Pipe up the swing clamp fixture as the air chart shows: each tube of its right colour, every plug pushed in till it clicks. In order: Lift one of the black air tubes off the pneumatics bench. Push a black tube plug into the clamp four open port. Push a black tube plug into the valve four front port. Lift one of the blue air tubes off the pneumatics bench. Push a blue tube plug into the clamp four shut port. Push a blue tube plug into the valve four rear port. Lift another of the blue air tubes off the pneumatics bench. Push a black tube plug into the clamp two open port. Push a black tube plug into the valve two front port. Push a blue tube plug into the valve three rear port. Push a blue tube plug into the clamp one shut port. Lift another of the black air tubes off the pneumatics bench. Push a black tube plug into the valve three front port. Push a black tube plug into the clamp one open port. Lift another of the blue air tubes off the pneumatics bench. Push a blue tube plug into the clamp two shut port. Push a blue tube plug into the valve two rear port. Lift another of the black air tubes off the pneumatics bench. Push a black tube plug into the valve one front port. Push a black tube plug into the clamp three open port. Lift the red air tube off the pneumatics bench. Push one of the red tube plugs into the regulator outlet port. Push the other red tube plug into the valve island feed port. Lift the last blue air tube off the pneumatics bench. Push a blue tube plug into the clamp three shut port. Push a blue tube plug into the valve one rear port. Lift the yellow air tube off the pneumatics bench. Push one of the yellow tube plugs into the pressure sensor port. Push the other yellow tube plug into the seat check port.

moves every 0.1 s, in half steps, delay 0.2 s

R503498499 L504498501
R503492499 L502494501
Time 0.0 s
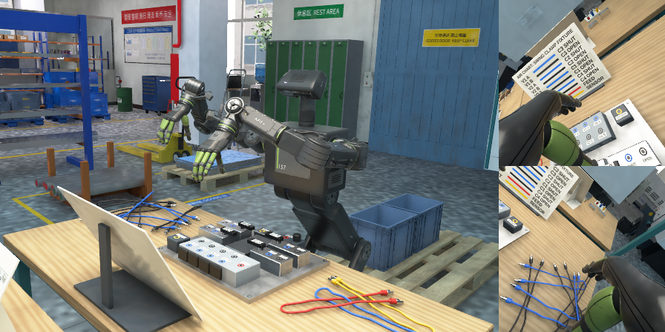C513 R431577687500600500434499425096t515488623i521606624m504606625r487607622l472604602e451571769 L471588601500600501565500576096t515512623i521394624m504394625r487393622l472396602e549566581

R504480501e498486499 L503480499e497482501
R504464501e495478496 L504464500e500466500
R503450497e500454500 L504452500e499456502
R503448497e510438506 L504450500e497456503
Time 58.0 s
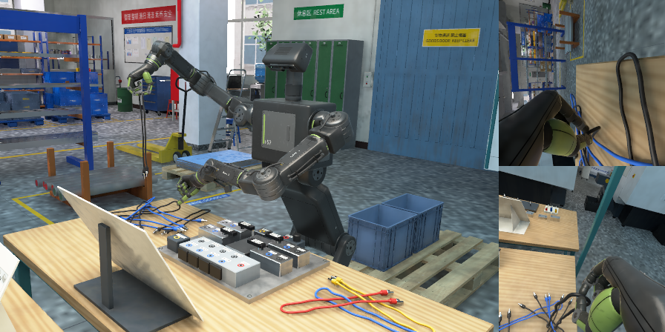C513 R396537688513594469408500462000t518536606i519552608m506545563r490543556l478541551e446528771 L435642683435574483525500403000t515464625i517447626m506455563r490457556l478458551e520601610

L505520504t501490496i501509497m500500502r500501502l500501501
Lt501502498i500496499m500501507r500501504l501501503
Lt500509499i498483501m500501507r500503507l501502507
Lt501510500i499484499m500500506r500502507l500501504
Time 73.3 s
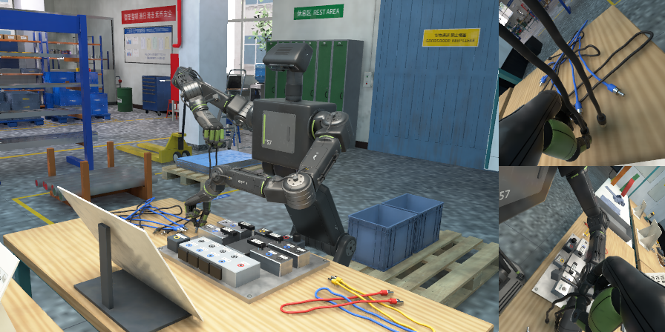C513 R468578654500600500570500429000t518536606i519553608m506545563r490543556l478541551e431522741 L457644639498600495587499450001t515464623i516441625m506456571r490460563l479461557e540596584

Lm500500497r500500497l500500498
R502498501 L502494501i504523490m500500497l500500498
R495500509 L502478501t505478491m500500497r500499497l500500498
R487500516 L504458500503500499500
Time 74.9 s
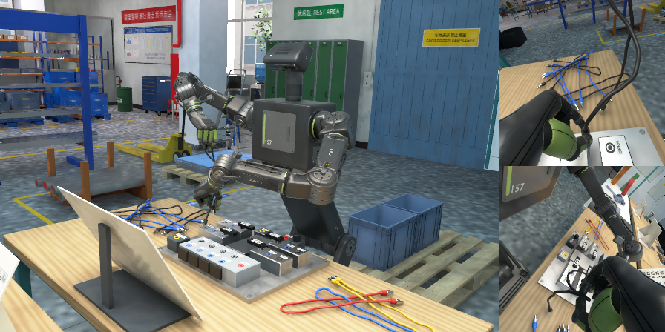C513 R463579659500600500570500429000t518536606i519553608m506545563r490543556l478541551e431526746 L475622620523588541587501450001t516464624i516441625m507455563r490457556l478458551e558589572

hold
L501498503
hold
hold
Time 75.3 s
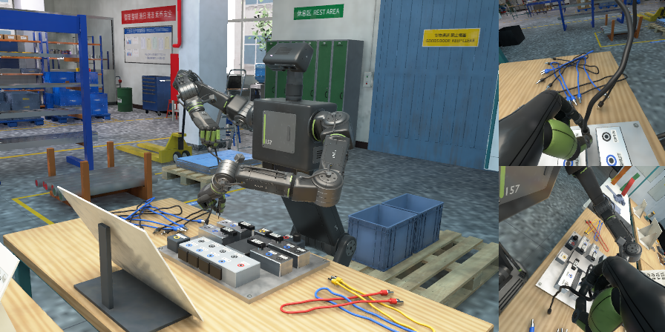C513 R464579657500600500570500429000t518536606i519553608m506545563r490543556l478541551e431525746 L476622618525587543586500450001t516464624i516441625m507455563r490457556l478458551e558589572

hold
hold
hold
hold
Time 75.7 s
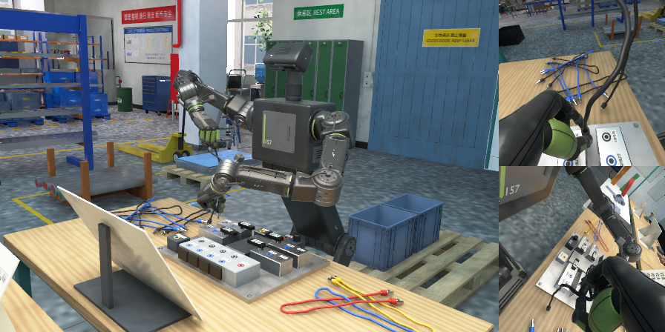C513 R464579657500600500570500429000t518536606i519553608m506545563r490543556l478541551e431525746 L476622618525587543586500450001t516464624i516441625m507455563r490457556l478458551e558589572

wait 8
R499496504 L512500518499500502500
R495496509 L522502537500500504500
R497496507 L526508542
R502496501 L524514537501500503500
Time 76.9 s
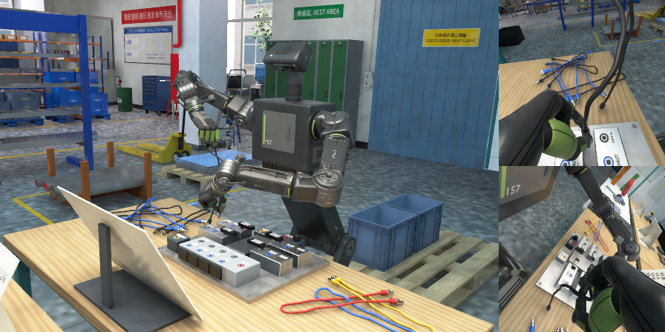C513 R464579658500600500570500429000t518536606i519553608m506545563r490543556l478541551e431526747 L478623622524587543586501450001t516464624i516441625m507455563r490457556l478458551e560590572

R507494494 L517522524501500503500
R510494491 L509524510t503477490
R513494488 L504520501
R514494486 L502514501
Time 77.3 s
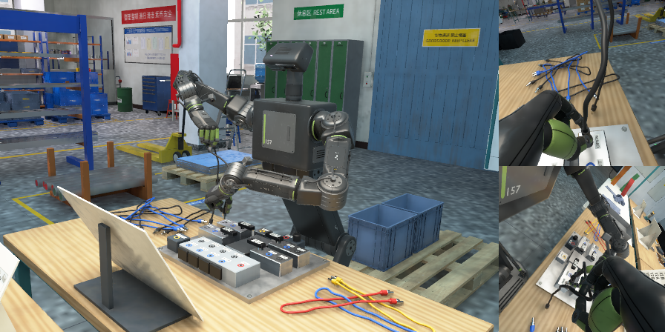C513 R464578658500600500570500429000t518536606i519553608m506545563r490543556l478541551e431525746 L482627628522587543586503450001t516464624i516441625m507455563r490457556l478458551e563593573

R517496485 L502512501
R516496487 L502512501
L502510501
hold
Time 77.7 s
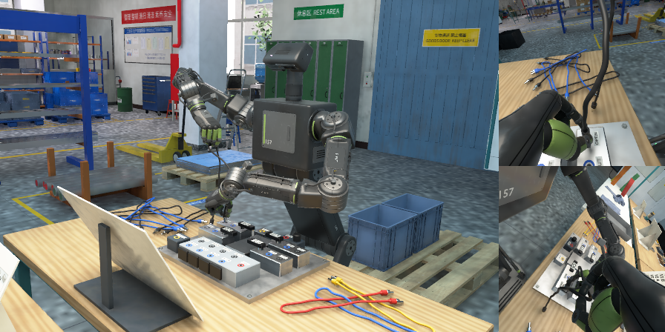C513 R467577654500600500570501429000t518536606i519553608m506545563r490543556l478541551e431522742 L481630627522587544586503450001t516464624i516441625m507455563r490457556l478458551e564595574

R502498501 L502504501
hold
hold
hold
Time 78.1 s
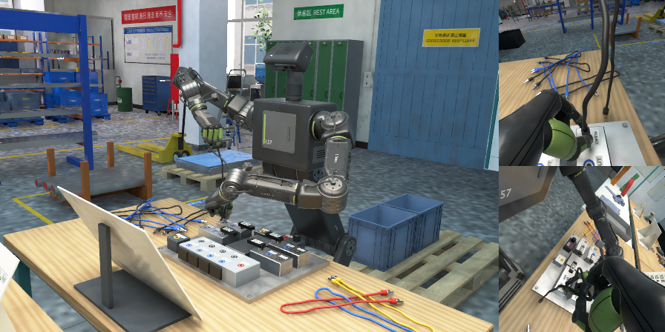C513 R467577654500600500570500429000t518536606i519553608m506545563r490543556l478541551e431522741 L481631627522587544586503450001t517464624i516441625m507455563r490457556l478458551e564595574

hold
R499500502
hold
hold
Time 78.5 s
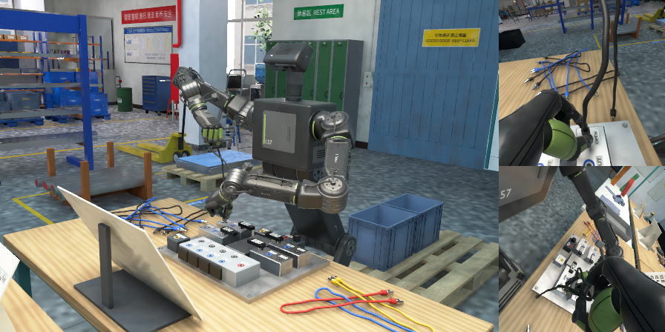C513 R467577654500600500570500429000t518536606i519553608m506545563r490543556l478541551e431522742 L481631627522587544586503450001t517464624i516441625m507455563r490457556l478458551e564595574

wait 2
L504506501t503466483i507533482l500500501
L504510501t504461477i508538476
L502510501t504460477i508539476
L502510501l501500500
